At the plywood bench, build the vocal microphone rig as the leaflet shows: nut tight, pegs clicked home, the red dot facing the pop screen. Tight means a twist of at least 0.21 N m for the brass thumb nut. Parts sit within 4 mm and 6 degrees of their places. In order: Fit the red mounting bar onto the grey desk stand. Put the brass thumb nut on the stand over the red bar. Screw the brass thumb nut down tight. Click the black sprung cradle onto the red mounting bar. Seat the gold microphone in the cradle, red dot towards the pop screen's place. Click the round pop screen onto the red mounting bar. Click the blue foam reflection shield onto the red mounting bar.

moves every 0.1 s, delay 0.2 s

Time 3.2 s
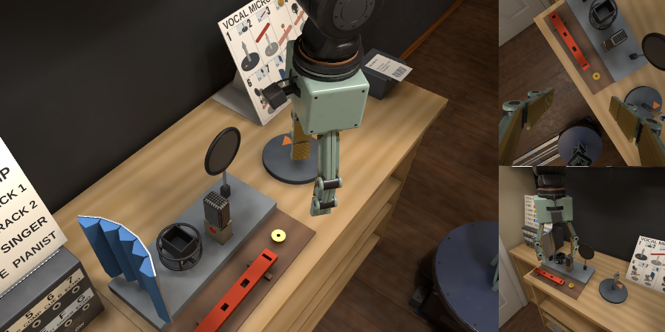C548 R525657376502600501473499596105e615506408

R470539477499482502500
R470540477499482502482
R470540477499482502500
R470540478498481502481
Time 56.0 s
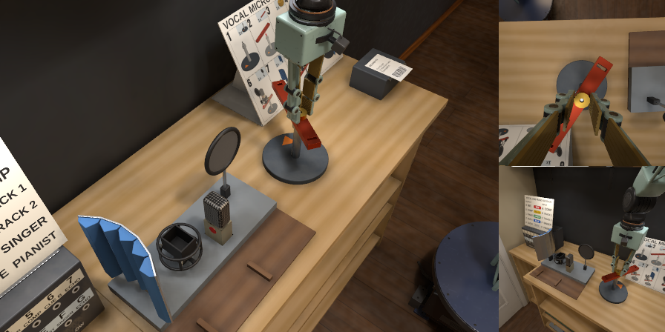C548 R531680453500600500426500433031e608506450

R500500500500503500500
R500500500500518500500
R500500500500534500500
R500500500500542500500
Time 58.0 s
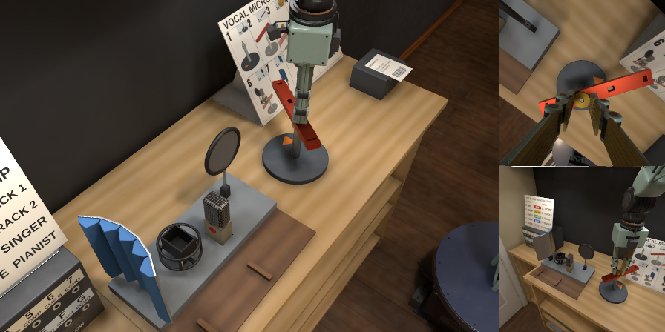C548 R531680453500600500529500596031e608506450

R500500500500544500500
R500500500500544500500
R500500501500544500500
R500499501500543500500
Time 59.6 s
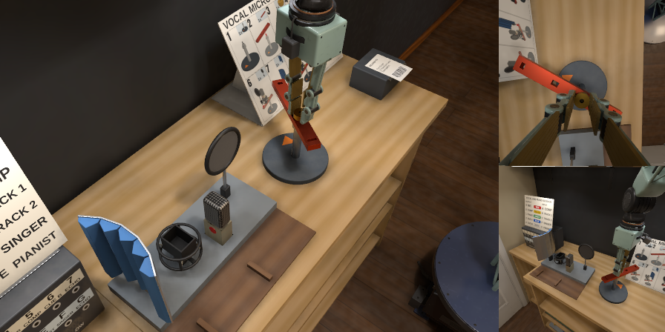C548 R531680453500600500560500420029e608506450

R500499500500502501519
hold
hold
hold
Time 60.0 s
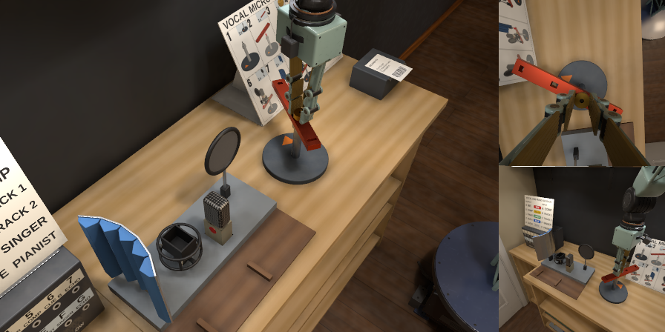C548 R531680453500600500559500419038e609506450

R500499500
R500489500
R498479497500499500500
R494475484499492499500
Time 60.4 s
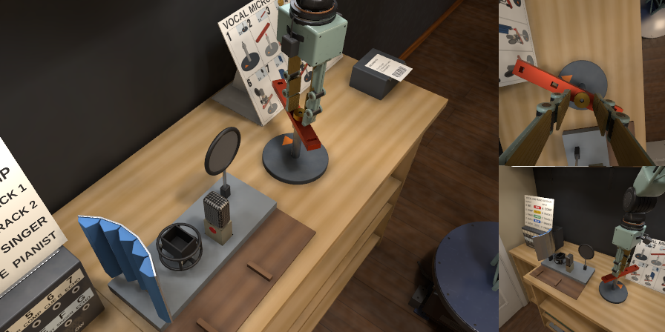C548 R531679453499600500558500419048e610505450

R489480469499484498503
R484490458499478498503
R483497453499475499500
R482502451498474499500
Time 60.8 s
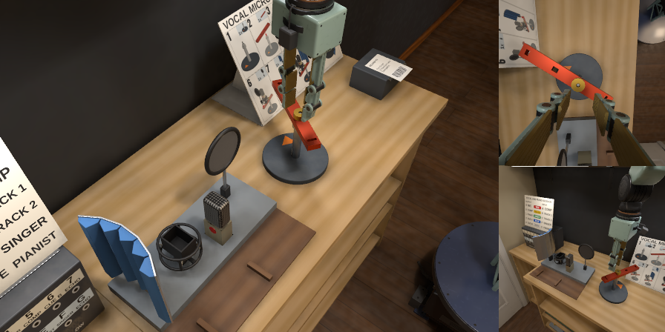C548 R527670442501600499573499431049e611504444

R481502450498473499500
R482500451497474499500
R482501451497474500500
R481501451496474500500
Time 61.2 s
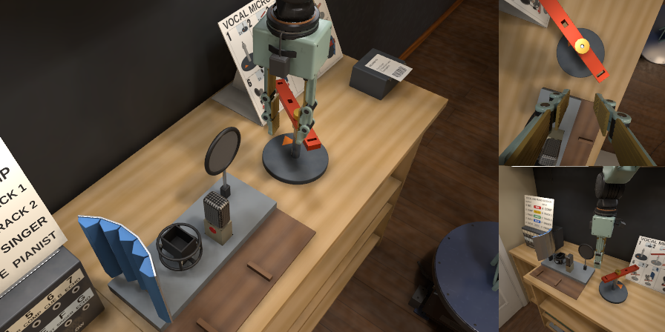C548 R520670422504600499593496463051e606509433

R482501450496474500503
R481501451496475500500
R481501452496475500504
R476502455495475501500
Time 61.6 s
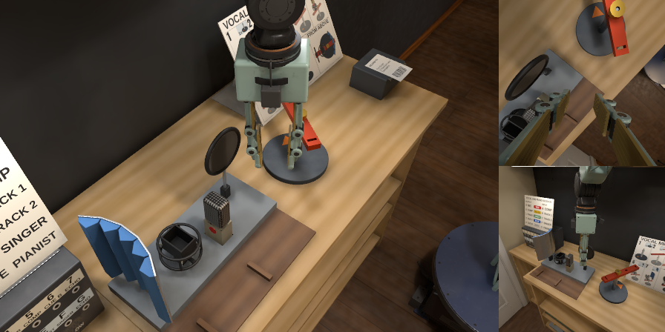C548 R512670402506600497600494499051e600516423

R471502460495474501500
R463501467495474501500
R456501473495475501500
R448502481495475501500
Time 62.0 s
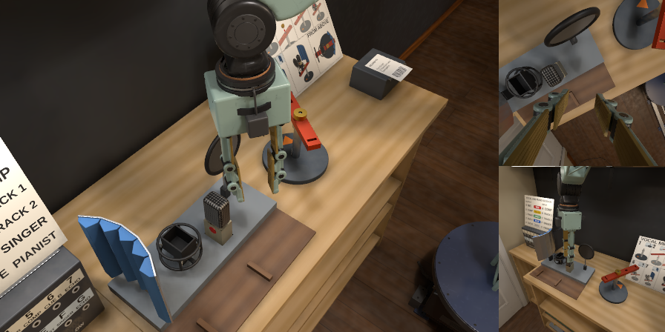C548 R501671386508600495593494536055e593527414

R444503487495476501503
R446504492496479502500
R449505494496482502500
R457511495496484503500
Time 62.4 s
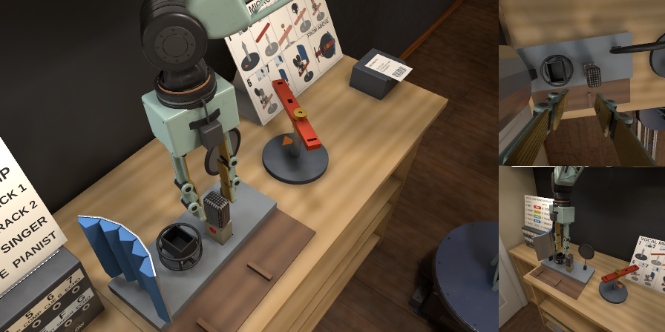C548 R480671379512599493576496565058e579549411

R466526495496487503500
R479535496497491502500
R489531497
R497521499
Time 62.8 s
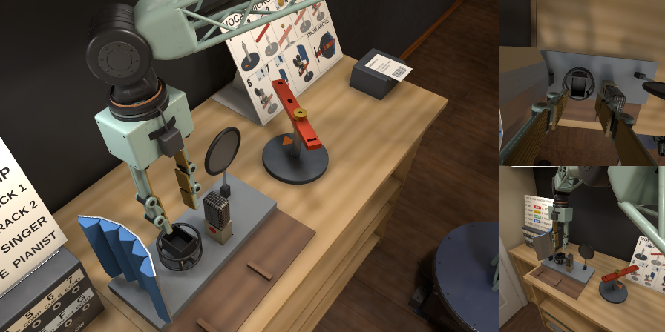C548 R466679377512599491561499579058e568572410

R500508501
R500503501
R500500501500500501500
hold
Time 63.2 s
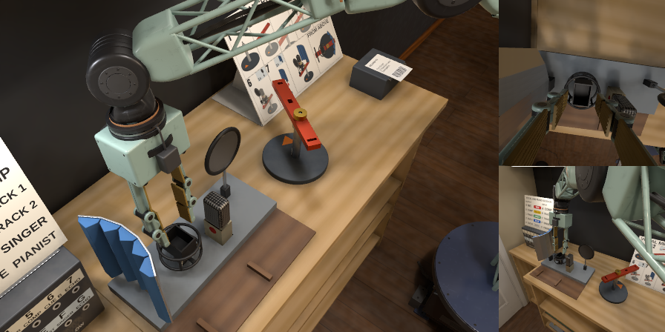C548 R465685376511599491561500579058e568574410

R500503500
R501512499
R502518498
R502518498
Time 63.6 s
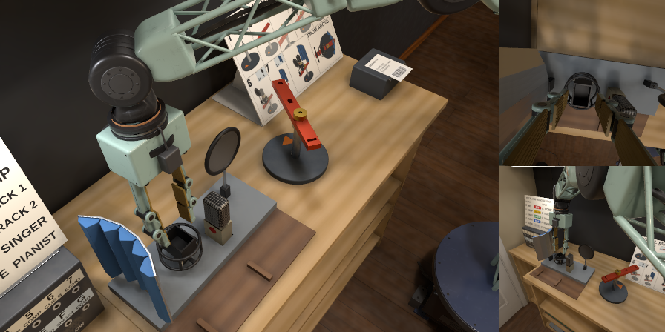C548 R466686376511599491561501579058e568574410

R501514499500500501500
hold
hold
hold
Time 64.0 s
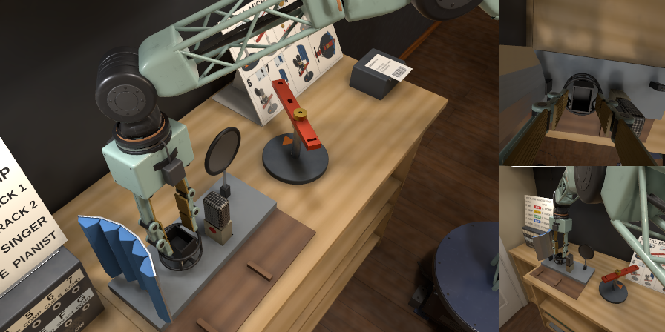C548 R466692376510599491561501579058e567575409

R500500500500500500460
R500501500500500500460
R500500500500500500460
R500500500500500500460
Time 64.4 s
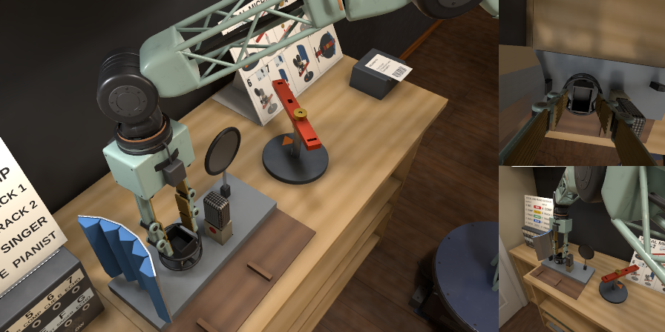C548 R466692376510599491561501579054e568575409

R500500500500500500460
hold
R500499500
R500495500
